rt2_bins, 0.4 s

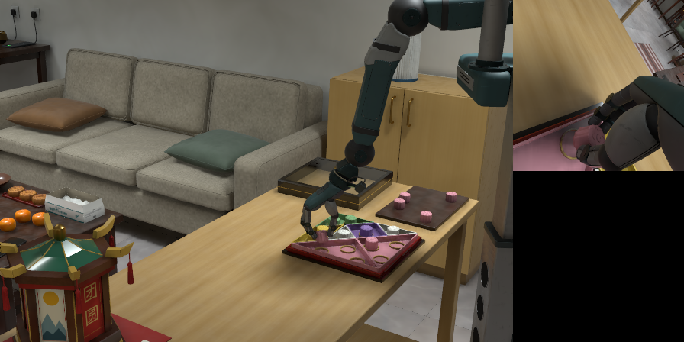R 45 524 69, 0 -12 -99, 0 99 -12, 25, tips 16 26 124, 21 66 125, 4 66 126. Base. Camera -1663 601 834, 94 5 -33, 6 -100 1

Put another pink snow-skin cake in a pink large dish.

0 127 129 107 128 128 128 193 128 128 128 128 128 128 128 128 128 128 128 128
